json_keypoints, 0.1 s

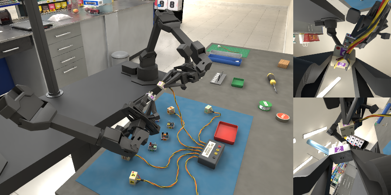R 412 40 169, -39 88 28, 47 45 -76, 28. L 419 123 197, -36 -92 -17, 87 -39 28, 28. Camera 824 -478 575, -54 66 -52, 78 63 0
{"right": {"points": [459.1, -65.6, 134.9, 401.1, 28.9, 186.8, 423.5, 50.5, 150.4]}, "left": {"points": [462.1, 233.5, 217.4, 440.4, 113.8, 203.8, 398.1, 132.8, 190.1]}}

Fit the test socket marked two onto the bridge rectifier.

{"right": {"points": [458.7, -59.9, 134.6, 403.4, 37.3, 182.0, 421.7, 54.3, 153.5]}, "left": {"points": [455.9, 223.3, 210.9, 433.3, 104.0, 206.7, 400.5, 116.8, 191.8]}}
